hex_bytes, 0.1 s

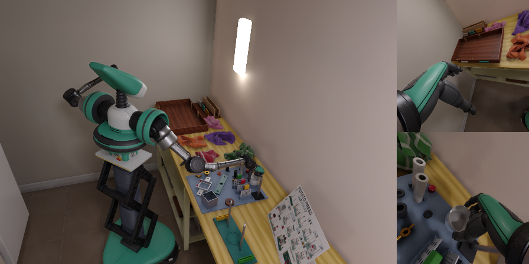R 410 1149 1346, 1 100 0, 83 0 55, 46, tips 15 4 124, 15 87 126, 6 44 65, -9 41 57, -21 40 52. L -468 794 1835, 0 100 0, -50 0 -87, 96, tips 15 12 123, 21 -106 124, 4 -106 125, -13 -107 122, -28 -104 102. Base. Camera 2044, 2 52 86, 100 -4 0

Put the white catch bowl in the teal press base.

7F87F66D0800800800AC180080080080080080080080D7ED800800800800800800800800800800800800000800800800800800800800800800800800800800800800800800800
